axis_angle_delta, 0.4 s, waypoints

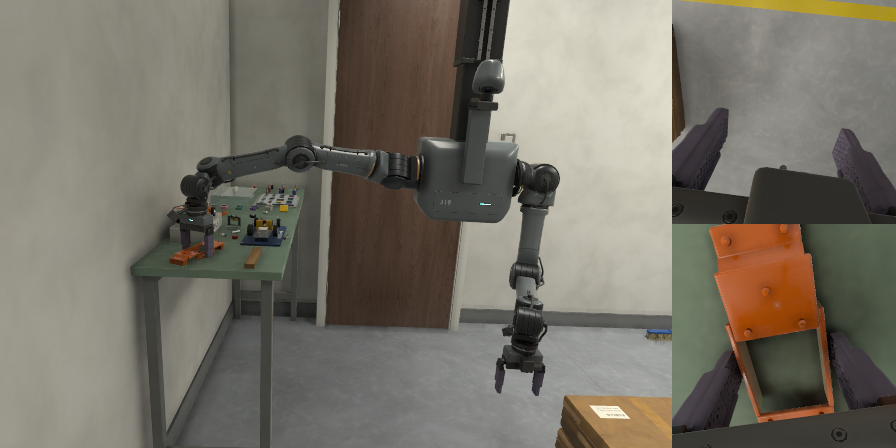R 238 -873 865, 0 0 -100, -34 -94 0, 77. L 450 108 582, 0 0 -100, 0 -100 0, 94. Base. Camera 1591 -397 1325, -97 -3 -25, -4 100 5

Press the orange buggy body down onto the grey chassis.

right position: -0.1 -0.1 0.0; rotation: -0.06 -0.06 1.00 0.4; gripper: 3.7
left position: 0.0 0.0 0.0
base: 0.0 0.0 0.0
